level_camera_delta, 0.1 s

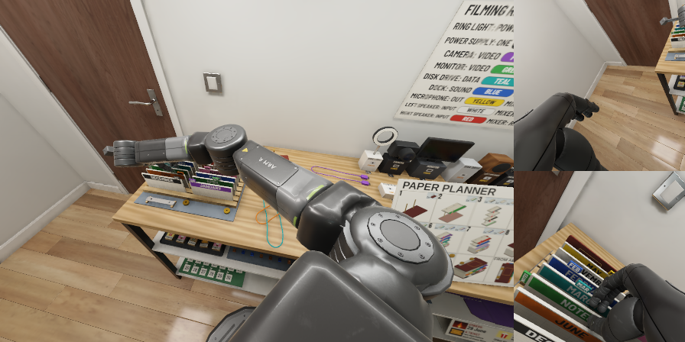R -339 474 522, 4 98 19, 19 -19 96, 9, tips 15 35 125, 23 59 125, 6 59 125, -10 40 66, -22 39 59. L -431 110 -126, 0 100 0, 69 0 -72, 96, tips 15 12 123, 21 -106 124, 4 -106 125, -13 -107 122, -28 -104 102. Base. Head -44 42. Camera 586, 1 69 73, 100 -2 0

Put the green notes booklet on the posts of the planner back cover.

R499511501500500500499t500500500i500500500m500500500r500500500l501500501 L500500500500500500500 B500500500
